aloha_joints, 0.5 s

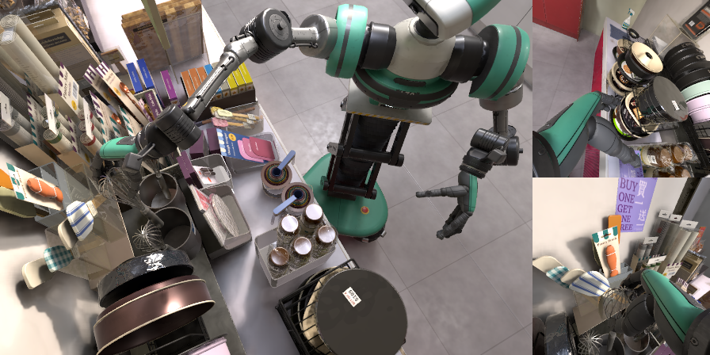R joints -44 140 29 43 85 -72 103, 585 -636 1374, 44 -23 -87, -23 -96 14, 53, tips 14 11 124, 21 79 126, 4 78 126, -13 74 122, -27 75 110. L joints 21 30 -19 141 24 -90 115, 444 85 1195, 43 -77 -47, -71 -61 35, 96, tips 15 12 123, 21 -106 124, 4 -106 125, -13 -107 122, -28 -104 102. Torso joints 387. Camera 799 -276 2006, -42 -8 -90, -20 98 0
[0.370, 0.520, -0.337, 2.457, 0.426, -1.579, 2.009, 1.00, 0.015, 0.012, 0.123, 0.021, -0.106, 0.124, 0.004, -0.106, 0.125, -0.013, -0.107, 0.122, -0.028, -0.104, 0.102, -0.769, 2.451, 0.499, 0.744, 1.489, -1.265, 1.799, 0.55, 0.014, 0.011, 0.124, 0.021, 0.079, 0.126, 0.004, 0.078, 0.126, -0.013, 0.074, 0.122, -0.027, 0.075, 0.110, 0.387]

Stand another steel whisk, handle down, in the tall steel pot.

[0.369, 0.521, -0.336, 2.457, 0.427, -1.579, 2.008, 1.00, 0.015, 0.012, 0.123, 0.021, -0.106, 0.124, 0.004, -0.106, 0.125, -0.013, -0.107, 0.122, -0.028, -0.104, 0.102, -0.726, 2.327, 0.429, 1.002, 1.388, -1.192, 2.018, 0.40, 0.015, 0.023, 0.123, 0.021, 0.072, 0.125, 0.004, 0.074, 0.125, -0.012, 0.071, 0.121, -0.027, 0.075, 0.110, 0.387]
